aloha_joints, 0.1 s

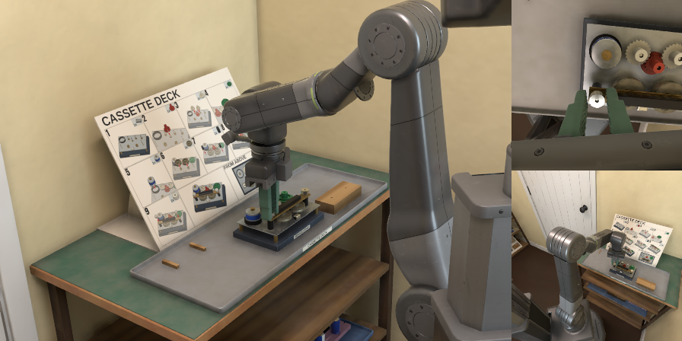R joints -45 19 92 0 69 166, 398 246 880, 0 0 -100, 86 -52 0, 21. Torso joints 277. Base. Camera -882 353 1531, 91 -6 -40, -8 -100 -4
[-0.785, 0.336, 1.603, 0.001, 1.201, 2.899, 0.19, 0.277, 0.000, 0.000, 0.000]

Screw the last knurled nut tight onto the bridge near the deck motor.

[-0.785, 0.335, 1.605, 0.001, 1.200, 2.542, 0.19, 0.277, 0.000, 0.000, 0.000]
